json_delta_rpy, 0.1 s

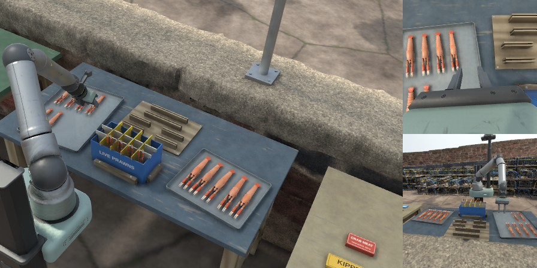R 601 274 112, 55 -3 -84, 5 -100 7, 36. Base. Camera -639 -761 1401, 69 27 -67, 45 -88 11

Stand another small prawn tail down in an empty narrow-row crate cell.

{"arm": {"position": {"x": 6.3, "y": 11.0, "z": -7.9}, "rotation": {"roll": 1.2, "pitch": -3.5, "yaw": 1.2}}}
